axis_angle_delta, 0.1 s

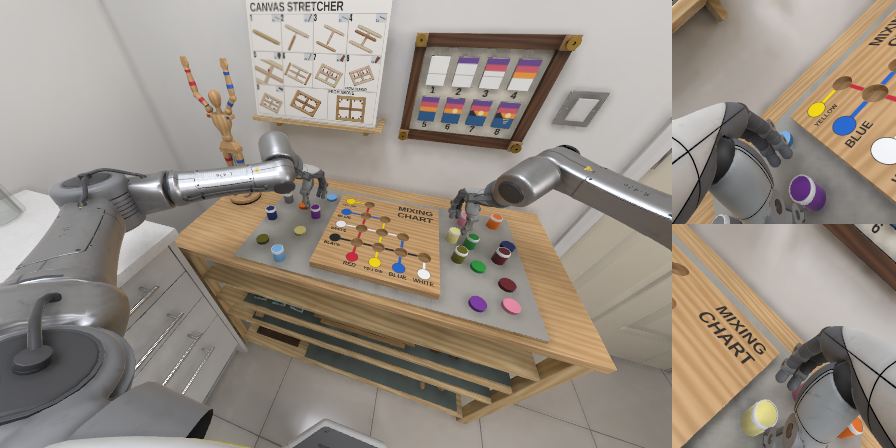R 723 -166 87, 2 1 -100, 97 26 2, 50, tips 13 18 134, 25 84 136, 6 84 135, -11 43 71. L 703 277 86, 2 -1 -100, -96 26 -2, 50, tips 13 -18 134, 26 -84 135, 6 -84 135, -11 -43 72. Base. Camera 136 26 531, 71 22 -67, 30 -95 0

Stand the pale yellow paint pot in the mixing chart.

right position: 0.0 0.0 -0.7; gripper: 4.8; thumb: 0.0 0.2 0.0; index: 0.0 -0.3 0.0; middle: 0.0 -0.2 0.0; ring: 0.1 0.0 0.0
left position: 0.0 0.0 0.0; gripper: 5.0; thumb: 0.0 0.1 0.0; index: 0.0 0.0 0.0; middle: 0.0 0.0 0.0; ring: 0.0 0.0 0.0
base: 0.0 0.0 0.0
